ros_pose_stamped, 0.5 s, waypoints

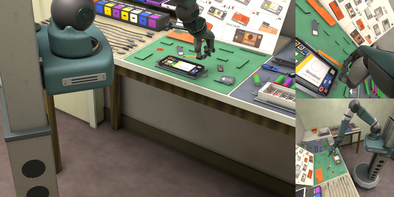R 541 212 46, 4 -11 -99, 85 53 -2, 0, tips 17 35 106, 19 54 108, 7 43 70. Base. Camera -100 -1131 767, 26 82 -51, 95 -30 0
pose: {position: {x: 0.5411, y: 0.2117, z: 0.0461}, orientation: {x: 0.485, y: 0.872, z: -0.038, w: 0.045}}
gripper: {position: 0.0000}
thumb: {thumb_x: 0.0173, thumb_y: 0.0350, thumb_z: 0.1061}
index: {index_x: 0.0188, index_y: 0.0544, index_z: 0.1080}
middle: {middle_x: 0.0066, middle_y: 0.0434, middle_z: 0.0700}
base: {forward: 0.0000, left: 0.0000, turn_left: 0.000}

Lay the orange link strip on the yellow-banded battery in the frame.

pose: {position: {x: 0.4957, y: 0.2009, z: 0.0361}, orientation: {x: 0.472, y: 0.879, z: -0.053, w: 0.038}}
thumb: {thumb_x: 0.0173, thumb_y: 0.0362, thumb_z: 0.1056}
index: {index_x: 0.0185, index_y: 0.0536, index_z: 0.1076}
middle: {middle_x: 0.0065, middle_y: 0.0433, middle_z: 0.0707}
base: {forward: 0.0000, left: 0.0000, turn_left: 0.001}
